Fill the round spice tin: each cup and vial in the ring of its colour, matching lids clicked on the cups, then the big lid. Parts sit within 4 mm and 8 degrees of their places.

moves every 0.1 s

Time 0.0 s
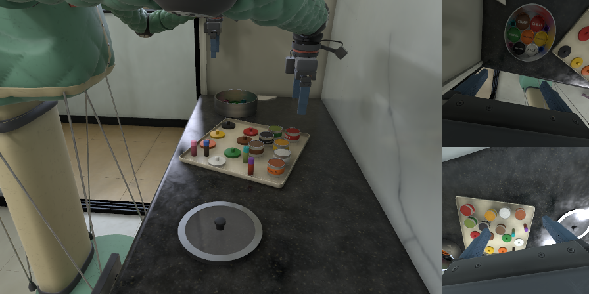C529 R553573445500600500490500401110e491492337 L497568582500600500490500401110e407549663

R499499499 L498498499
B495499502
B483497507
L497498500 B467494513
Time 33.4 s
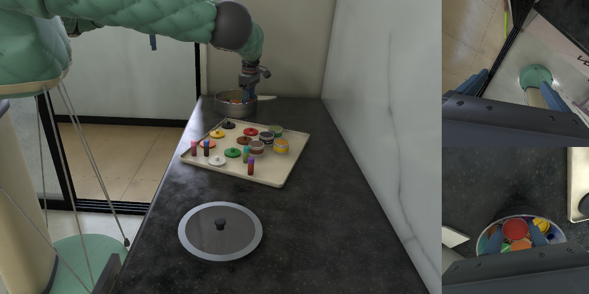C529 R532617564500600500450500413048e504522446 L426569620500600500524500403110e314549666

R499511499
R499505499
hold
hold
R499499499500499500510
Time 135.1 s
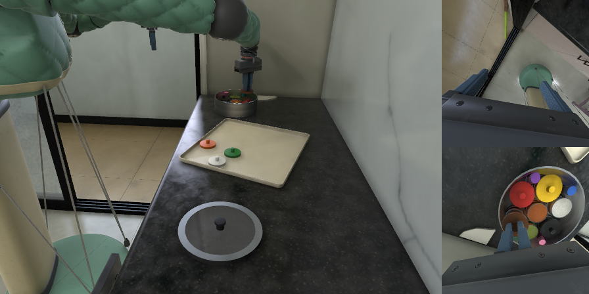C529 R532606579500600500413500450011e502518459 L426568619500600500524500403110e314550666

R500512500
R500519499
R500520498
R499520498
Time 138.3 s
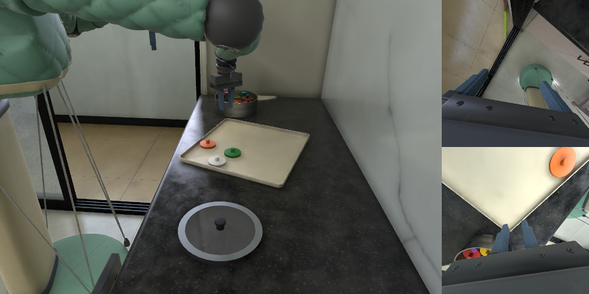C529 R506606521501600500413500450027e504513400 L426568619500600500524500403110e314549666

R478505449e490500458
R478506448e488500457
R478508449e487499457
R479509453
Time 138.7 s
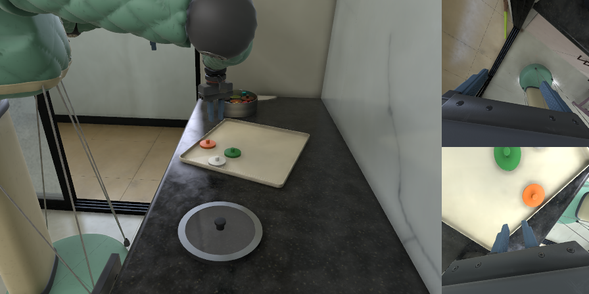C529 R497609500500600500413500450027e498513381 L426568619500600500524500403110e314550666

R482510459
R487512470
R492513481
R496513491
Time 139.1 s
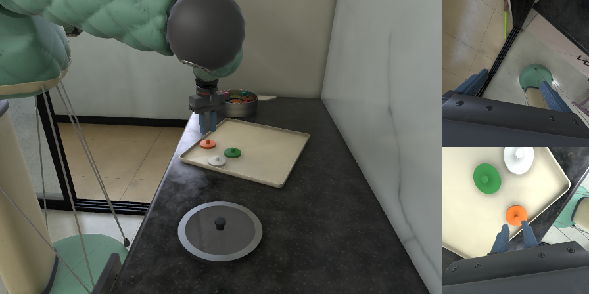C529 R491614488500600500413500450027e493514370 L426568619500600500524500403110e314550666

R498512497
R499507499
hold
hold
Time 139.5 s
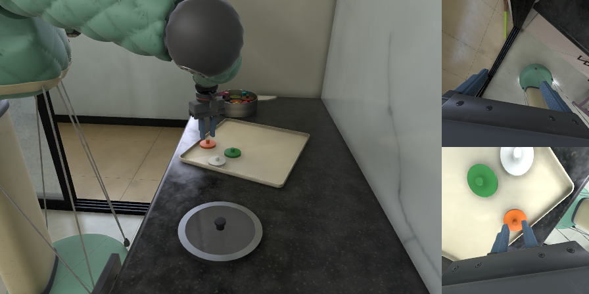C529 R491617487500600500413500450027e493516369 L426569620500600500524500403110e314550666

R499499499
hold
hold
hold
R500499500
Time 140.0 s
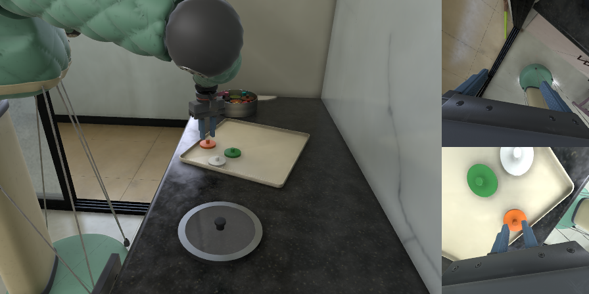C529 R491617487500600500413500450027e493516370 L426569620500600500524500403110e314550666

hold
hold
hold
R499505499
R500511499
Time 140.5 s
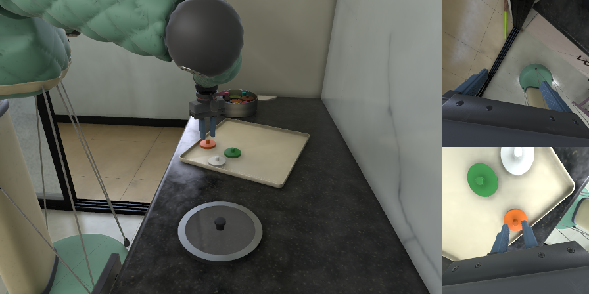C529 R491618487500600500413500450027e493517370 L426568619500600500524500403110e314550666

R500513499
R500510499
R499506499
R499502499501500500500
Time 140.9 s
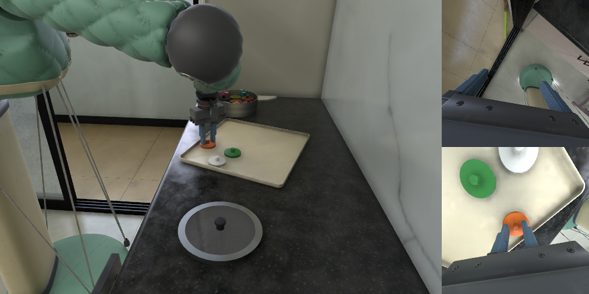C529 R491623487500600500413500450027e493520371 L426569620500600500524500403110e314550666

hold
hold
R499500499500500500480
hold
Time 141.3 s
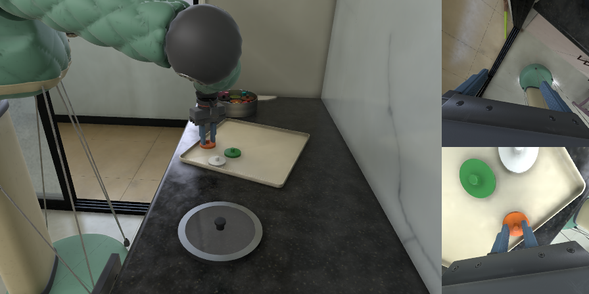C529 R491623487500600500413500450027e492520370 L426569619500600500524500403110e314550666

hold
hold
R500499499
R500494499
R500487500e503492504
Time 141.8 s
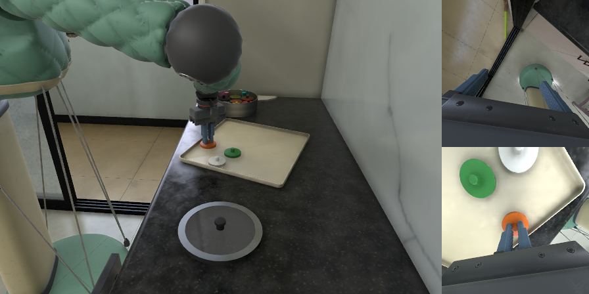C529 R491622487500600500413500450011e492519370 L426569620500600500524500403110e314550666

R502477508
R505470519
R510470534
R513475545
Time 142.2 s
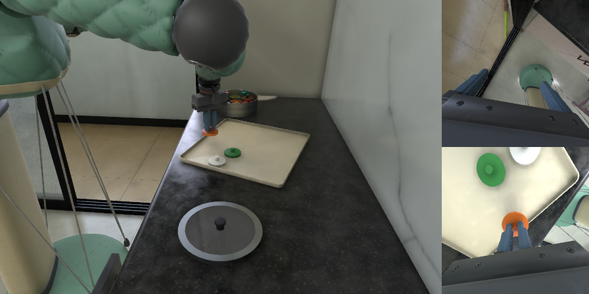C529 R493612495500600500413500450011e496515376 L426568619500600500524500403110e314549666

R516478553
R516483554e517495554
R517486554
R517488555
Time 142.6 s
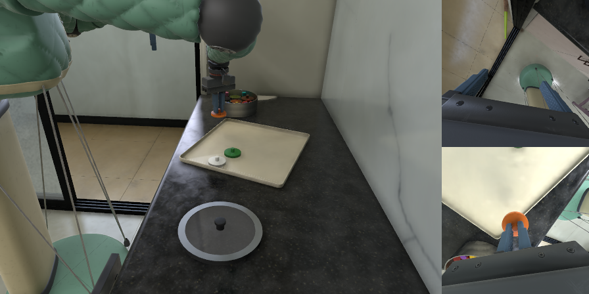C529 R501605518500600500413500450011e503512397 L426569620500600500524500403110e314549666

R516491554
R516493555
R517495554
R517495555
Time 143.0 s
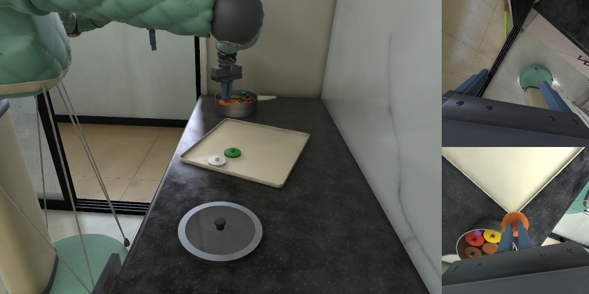C529 R508603538500600500413499450011e506514419 L426569620500600500524500403110e314549666

R517497556
R517499555
R515502550
R512505541e493506550
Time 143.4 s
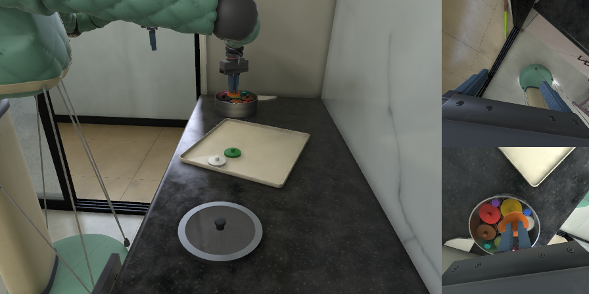C529 R516602561499600500413499450011e506516441 L426569620500600500524500403110e314549666

R508507527e493508535
R505506514e495507524
R502504504e496508514
hold
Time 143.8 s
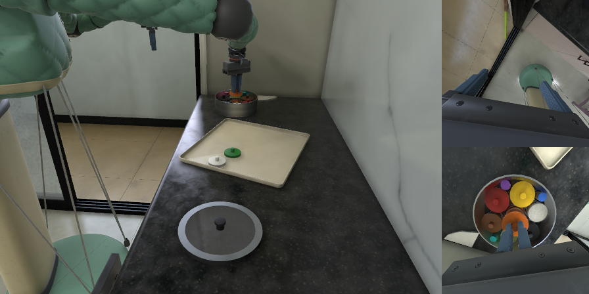C529 R519606572500600500413500450011e504517450 L426569619500600500524500403110e315549666

hold
hold
hold
hold
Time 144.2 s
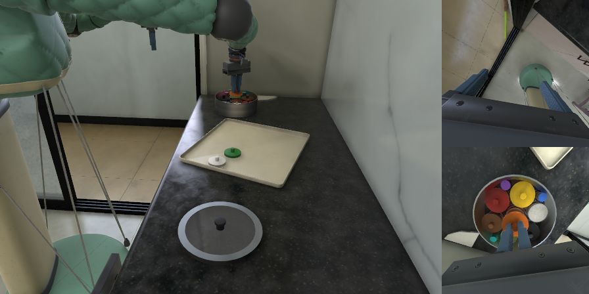C529 R519606572500600500413500450011e504517450 L426568619500600500524500403110e314549666

hold
R499497498
hold
hold
